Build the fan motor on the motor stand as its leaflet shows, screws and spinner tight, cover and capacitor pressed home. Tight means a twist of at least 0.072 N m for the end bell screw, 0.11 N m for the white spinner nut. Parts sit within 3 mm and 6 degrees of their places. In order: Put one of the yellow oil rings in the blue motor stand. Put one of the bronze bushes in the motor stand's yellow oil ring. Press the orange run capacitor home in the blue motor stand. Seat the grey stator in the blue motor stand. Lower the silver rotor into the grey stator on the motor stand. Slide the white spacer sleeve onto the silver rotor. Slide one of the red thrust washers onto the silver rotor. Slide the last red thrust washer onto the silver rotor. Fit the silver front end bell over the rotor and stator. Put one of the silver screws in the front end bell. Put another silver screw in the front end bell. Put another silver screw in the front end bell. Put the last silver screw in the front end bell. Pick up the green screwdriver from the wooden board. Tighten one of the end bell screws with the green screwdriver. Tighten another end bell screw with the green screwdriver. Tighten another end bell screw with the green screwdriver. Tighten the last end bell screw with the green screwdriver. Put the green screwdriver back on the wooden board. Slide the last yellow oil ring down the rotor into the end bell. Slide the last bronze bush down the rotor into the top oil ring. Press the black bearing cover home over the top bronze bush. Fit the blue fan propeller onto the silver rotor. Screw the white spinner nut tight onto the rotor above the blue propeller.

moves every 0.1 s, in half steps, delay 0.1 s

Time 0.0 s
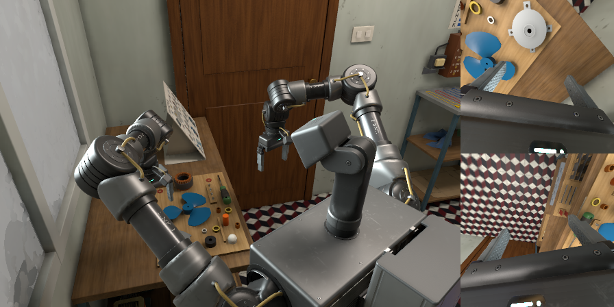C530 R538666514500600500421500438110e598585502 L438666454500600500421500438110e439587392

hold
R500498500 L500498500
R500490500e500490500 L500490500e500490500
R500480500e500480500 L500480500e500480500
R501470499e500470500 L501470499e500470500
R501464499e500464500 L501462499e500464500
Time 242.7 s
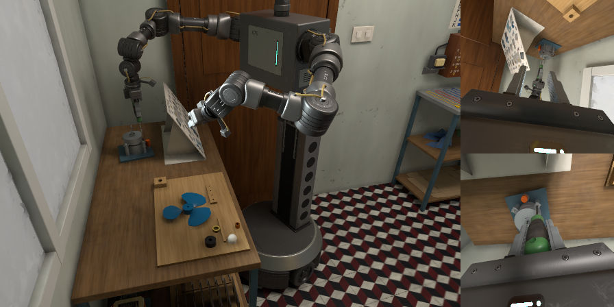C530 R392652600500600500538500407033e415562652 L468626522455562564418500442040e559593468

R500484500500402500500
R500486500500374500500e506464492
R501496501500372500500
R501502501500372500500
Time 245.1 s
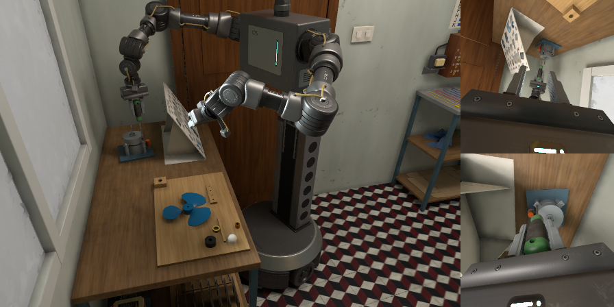C530 R392652600500600500436500423033e416555650 L468626522455562564418500442040e559593468

R500506500500564500500
R500504500500616500500
R500504500499628499500
R499504501499630499500e495522507
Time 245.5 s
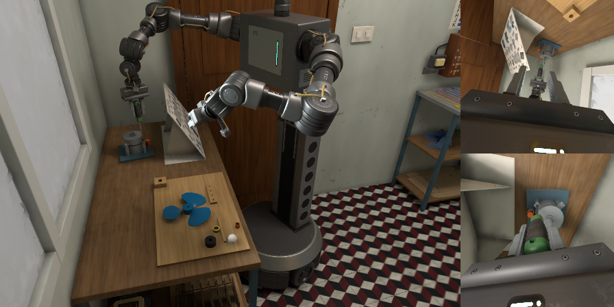C530 R392652600500600500404500472033e415559651 L468626522455562564418500442040e559593468

R499504501499632499500
R499504501500630500500e497518508
R500504500500630500500e498514504
R500504500500630500500e500504500
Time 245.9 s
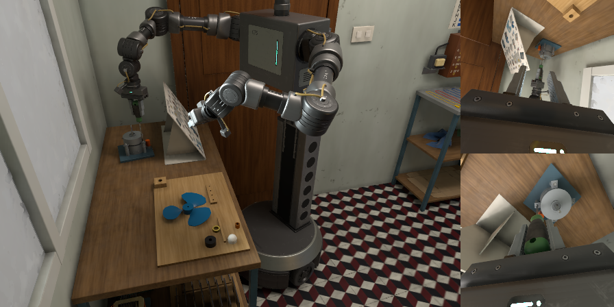C530 R392652600500600500413500549033e415562652 L468626522455562564418500442040e559593468

R500504500500630500500
R499506501500630500500e500502500
R499506501500630500500e500498500
R499506501500632500500e500500500
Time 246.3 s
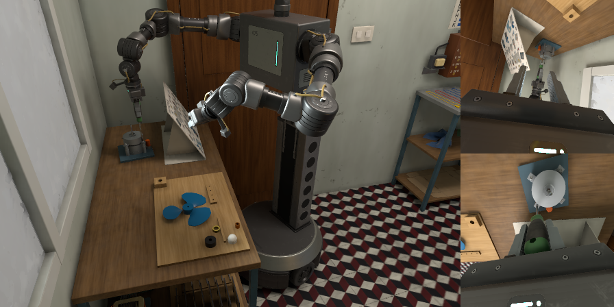C530 R392653600500600500494500600033e415562652 L468626522455562564418500442040e559594468

R500504500500630500500e500502500
R499504501500630500500
R499506501500630500500e500498500
R500504503500630500500
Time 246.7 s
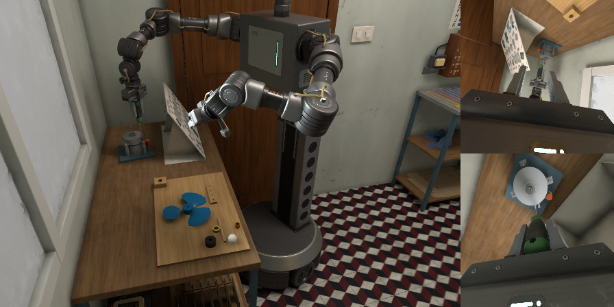C530 R392653600500600500574500567033e415562652 L468626522455562564418500442040e559594468

R501504501500630500500e500498500
R501504501500630500500
R500506500500630500500e500500500
R500504500500630500500e500500500
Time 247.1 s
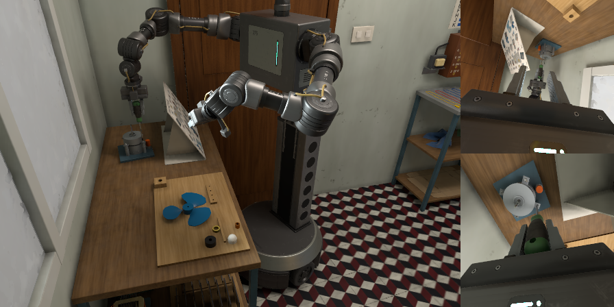C530 R392653600499600500600501495033e415562652 L468626522455562564418500442040e559593468

R500504500499628499500e500498500
R500504500499630499500
R500506500499622499500e498512504
R500504500500580500500
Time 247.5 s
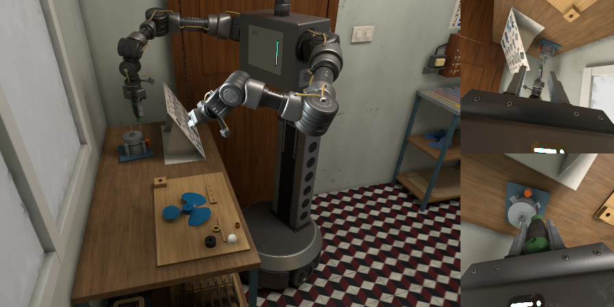C530 R392653600500600500551500414033e415563652 L468626522455562564418500442040e559593468

hold
hold
R500504500499502499500
hold
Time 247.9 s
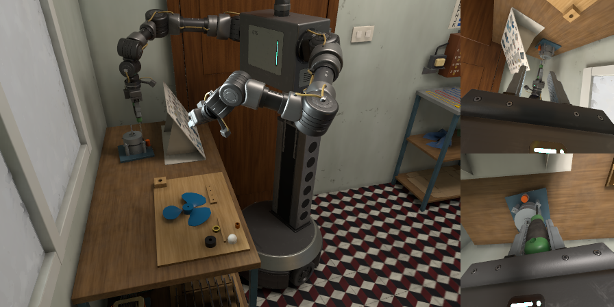C530 R392653600500600500538501408033e415563652 L468626522455562564418500442040e559593468

R500498500499474499500
R500488500500426500500
R499484501500388500500
R501490501500374500500
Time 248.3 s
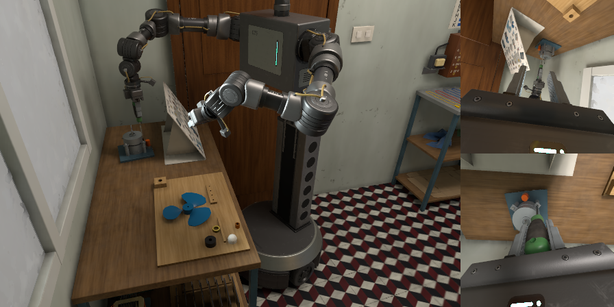C530 R392651600500600500573500432033e415561652 L468626522455562564418500442040e559593468

R501500501500372500500e505474493
R500502500500372500500
R497500500500372500500
R500500500500374500500e503488494
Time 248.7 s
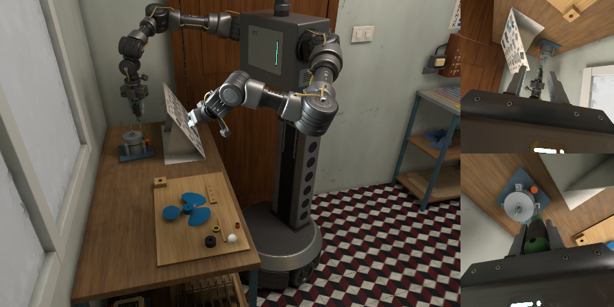C530 R392651600500600500600500503033e416556651 L468626522455562564418500442040e559593468

R500500500500372500500
R500500500499372501500e500500500
R500498500499370501500e499504501
R501500501500372500500
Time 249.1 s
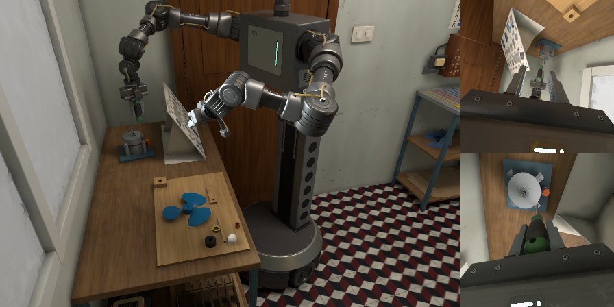C530 R392651600500600500561500580033e416556651 L468626522455562564418500442040e559594468

R500500500500372500500e500500500
R500500500500372500500
R500502500500372500500e499506501
R501506499499372501500e499506501
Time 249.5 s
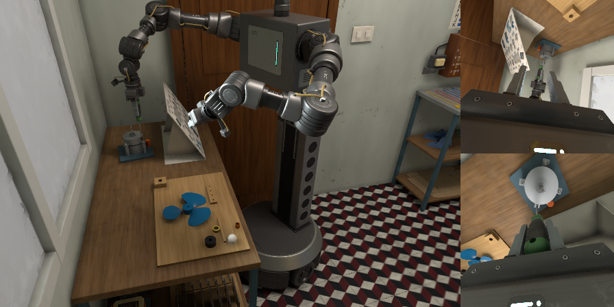C530 R392652600500600500476500597033e416555650 L468626522455562564418500442040e559593468

R500510500499420501500e496522504
R500508500500506500500
R501504501500574500500
R500506503500600500500e497516506
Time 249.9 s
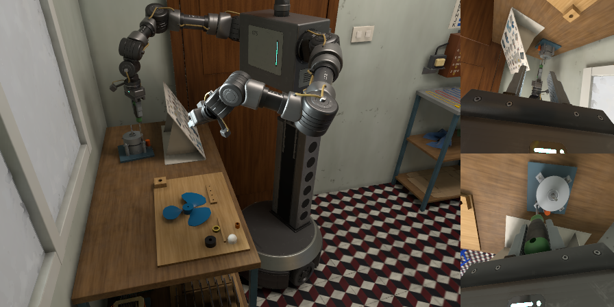C530 R392653600500600500454500589033e415559651 L468626522455562564418500442040e559594468

R500506503500604500500
R499506501500604500500
R499506501501604499500
R499506501500606497500e500504500
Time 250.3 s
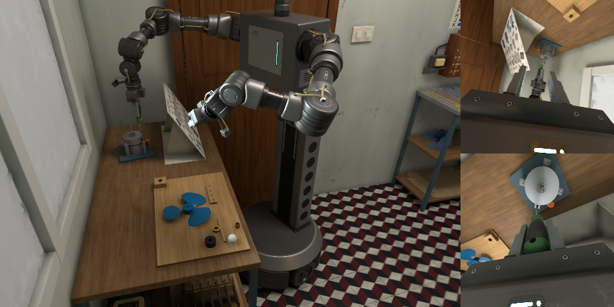C530 R392653600499600500514500599033e415563652 L468626522455562564418500442040e559594468

R500506503500606500500
R501506501500604500500e500500500
R501506501501584499500e500498497
R500506503501546499500
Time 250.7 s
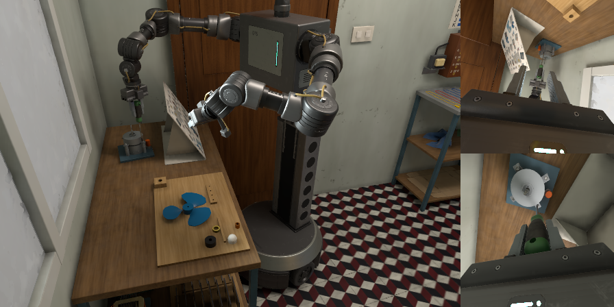C530 R392653600499600499579501561033e415562652 L468626522455562564418500442040e559593468

hold
hold
hold
R500506503501548499500
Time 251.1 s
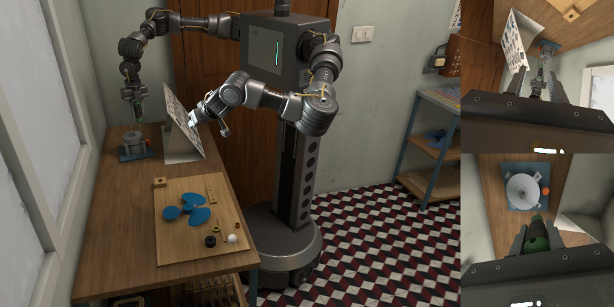C530 R392653600499600499583501556033e415562652 L468626522455562564418500442040e559593468

R500506500501586499500e500502497
R500506500501572499500
R500506500501532499500
hold
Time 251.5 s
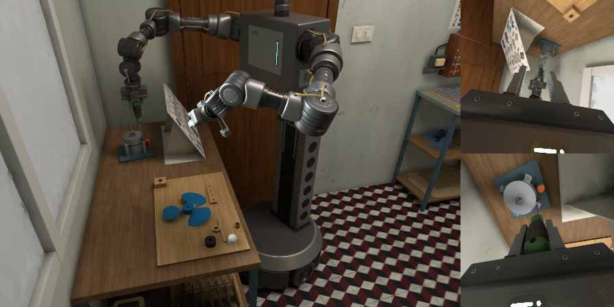C530 R392653599499600500598501519033e415562652 L468626522455562564418500442040e559593468

hold
hold
R500504503500546500500e498508504
R500504503500586500500e500500500
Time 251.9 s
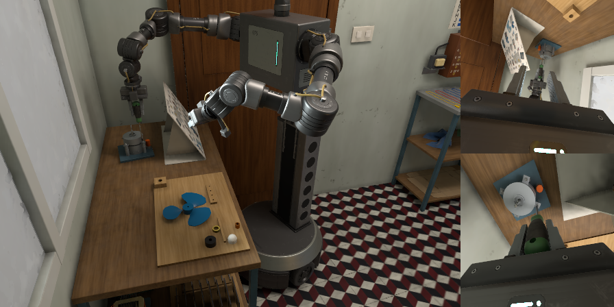C530 R392653599499600500600501508033e415562652 L468626522455562564418500442040e559593468

R501504501499572499500
R501504501500532500500
hold
hold
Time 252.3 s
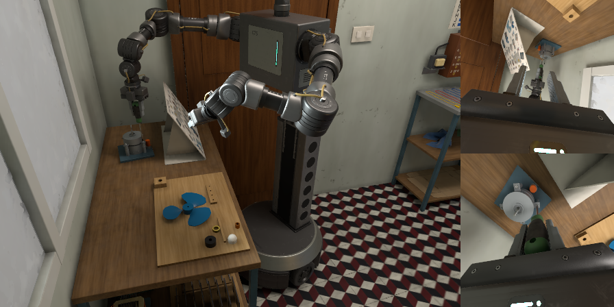C530 R392653599500600499597500476033e415562652 L468626522455562564418500442040e559593468

R500502503501546499500e500504497
R500504503501586499500e500500494
R501504501501570499500
R501506501501530499500
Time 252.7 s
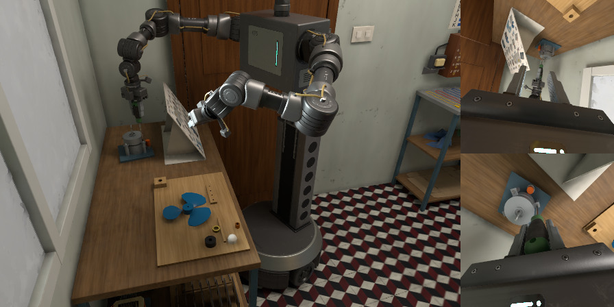C530 R392653600500600499582500443033e415562652 L468626522455562564418500442040e559593468

R501506501501506499500
hold
hold
R501506501501546499500e500506497
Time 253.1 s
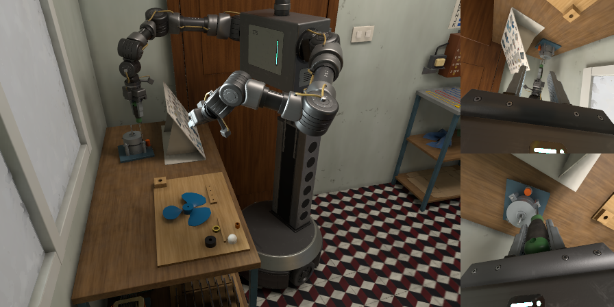C530 R392653600499600499579500438033e415562652 L468626522455562564418500442040e559593468

R501506501501584499500
R501506501501570499500
R501504501500530497500
hold
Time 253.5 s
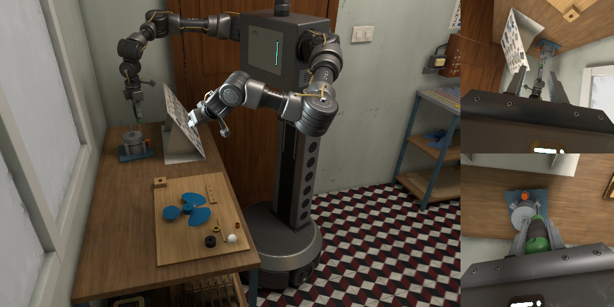C530 R392653600499600500548500412033e415564653 L468626522455562564418500442040e559593468

hold
hold
R500492500501450499500
R500484500501400499500e505468490
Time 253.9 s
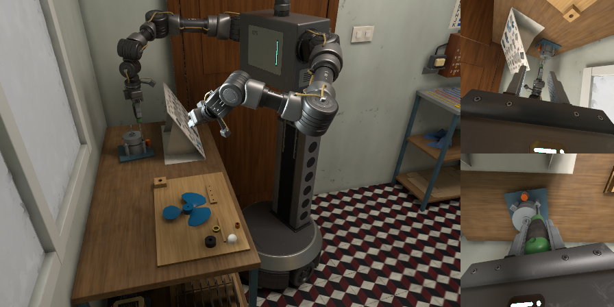C530 R392653600499600499548500413033e415564653 L468626522455562564418500442040e559593468

R499486499501372499500
R500496497500372500500
R501502499500372500500
R501502499500372500500e505478490
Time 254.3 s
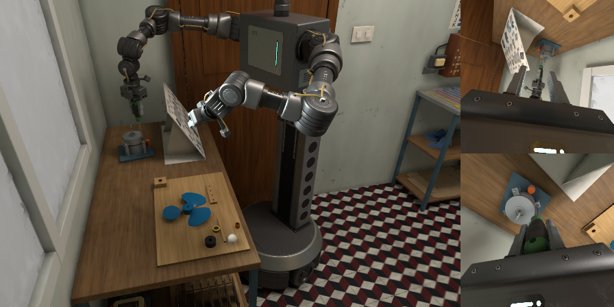C530 R392652600500600500598500480033e416559651 L468626522455562564418500442040e559594468

R499500499499372501500e503484494
R500500500499372501500
R500498500500372500500e500500500
R501498499500372500500
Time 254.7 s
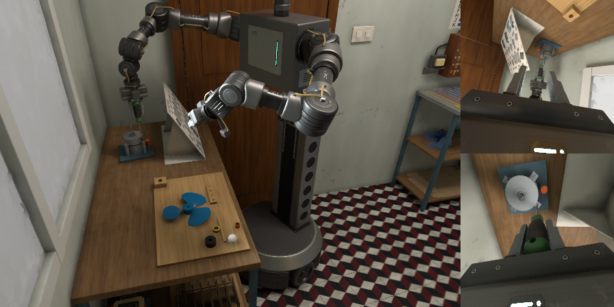C530 R392652599500600500577500564033e416556650 L468626522455562564418500442040e559593468

R501500499500374500500e500500500
R501498499499372501500e500500503
R501500501500372500500e500502503
R501500501500372500500e500502500
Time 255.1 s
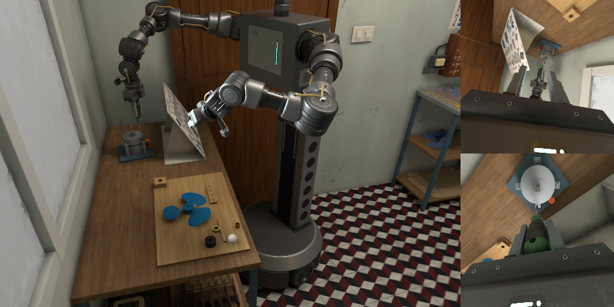C530 R392652599500600500498500600033e416556650 L468626522455562564418500442040e559594468

R501504501500372500500e499506501
R501508501499386501500
R500510500500452500500
R500510500500528500500
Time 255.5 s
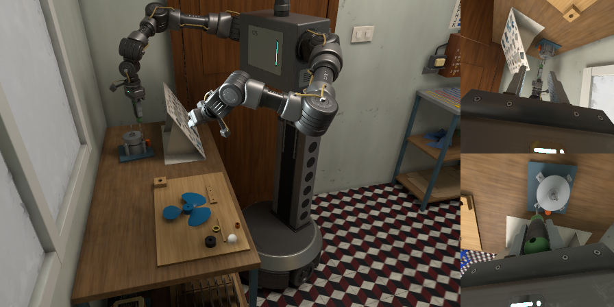C530 R392653599500600500427500568033e416556650 L468626522455562564418500442040e559593468

R500512500500572500500
R499512501499582499500
R499512501499584499500
R499512501499580499500
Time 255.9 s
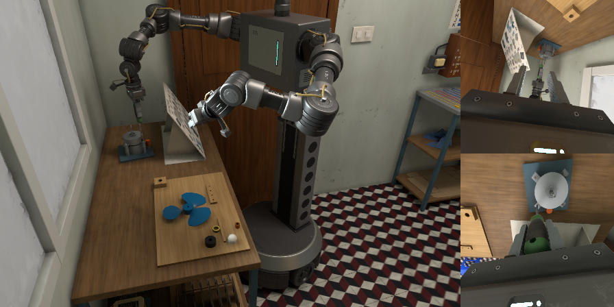C530 R392653599500600500463500593033e415560651 L468626522455562564418500442040e559593468

R499512501500554500500
hold
hold
hold
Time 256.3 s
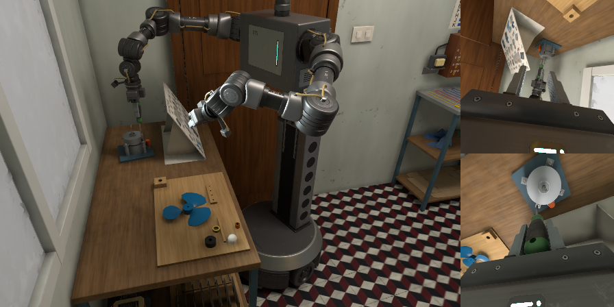C530 R392653599500600500492500600033e415561651 L468626522455562564418500442040e559593468

R499510501500538500500e500504497
R499510501500568500500
R499510501500558500500
hold
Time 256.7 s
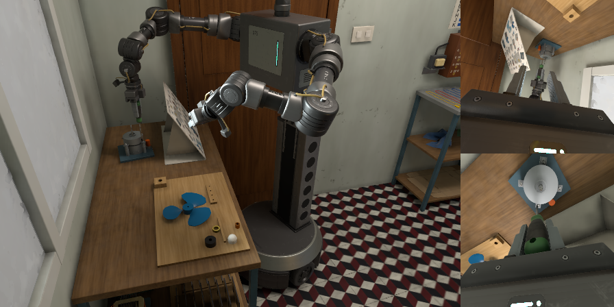C530 R392653599499600500522501597033e415562652 L468626522455562564418500442040e559594468

hold
hold
R499508501501536499500
R499506501501564499500e500500497
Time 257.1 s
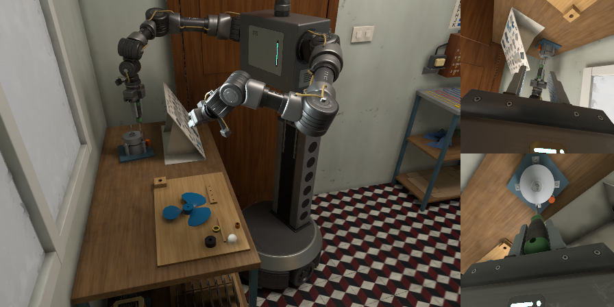C530 R392653599499600500526501597033e415563652 L468626522455562564418500442040e559594468

R499504501500554500500
R499504501500524500500
hold
hold
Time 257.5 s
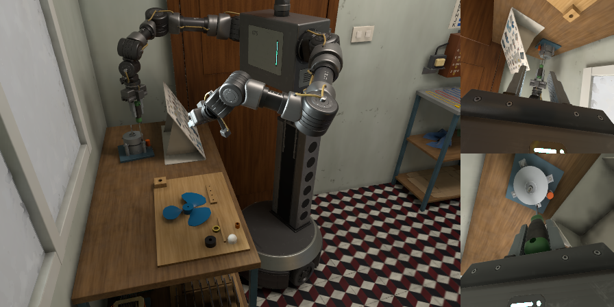C530 R392653599500600500552500585033e415562651 L468626522455562564418500442040e559594468

hold
R499506501500548500500
R499506501500588500500e500502497
R499506501500576500500
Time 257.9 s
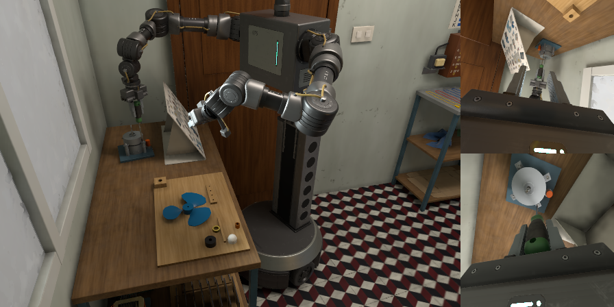C530 R392653599500600499574500567033e415563652 L468626522455562564418500442040e559593468

hold
hold
hold
R500504503501548499500
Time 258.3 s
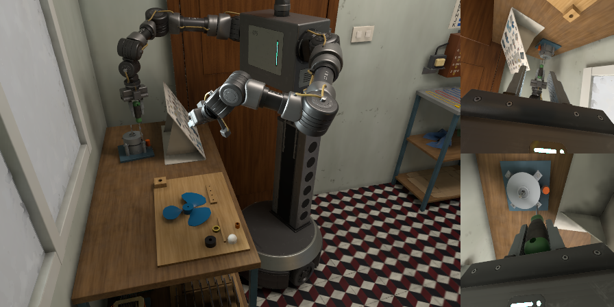C530 R392653599500600500583500556033e415562651 L468626522455562564418500442040e559593468

R500504503501586499500e500500500
R500504503500574500500
hold
hold
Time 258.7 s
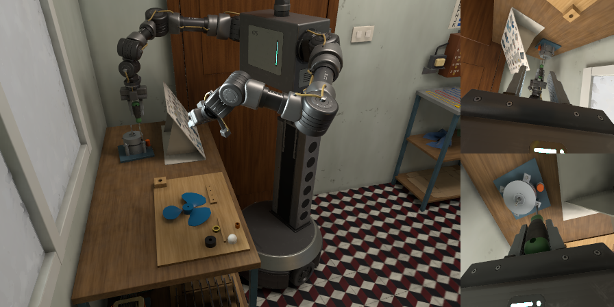C530 R392653599499600499598501518033e415562652 L468626522455562564418500442040e559593468

R499504501501502499500
hold
hold
hold
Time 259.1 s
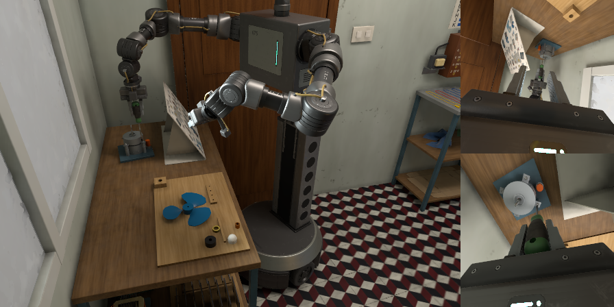C530 R392653599500600500599500517033e415562651 L468626522455562564418500442040e559593468

R501504501500546500500e500502500
R500504503500586500500e500500500
R500504503501572499500
R500504503501532499500
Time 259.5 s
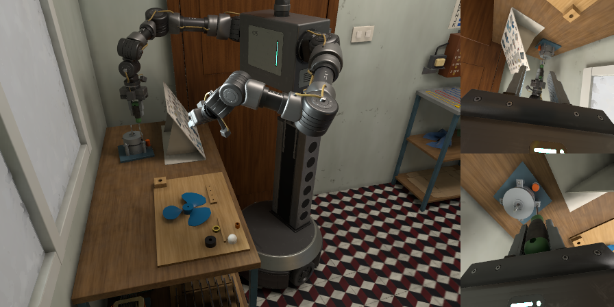C530 R392653599500600499597500477033e415562652 L468626522455562564418500442040e559593468

hold
hold
R500506503501548499500e500504500
R500506503501586499500e500502497
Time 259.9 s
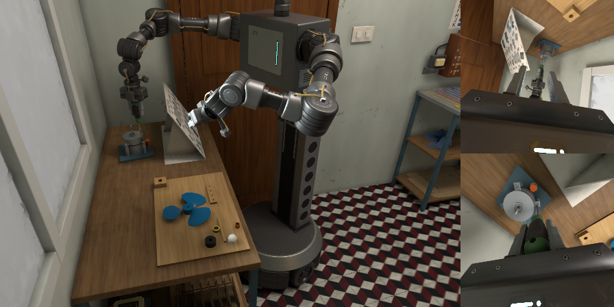C530 R392653599500600500590500457033e415562652 L468626522455562564418500442040e559594468

R500506503501572499500
R501506501501530499500
hold
hold
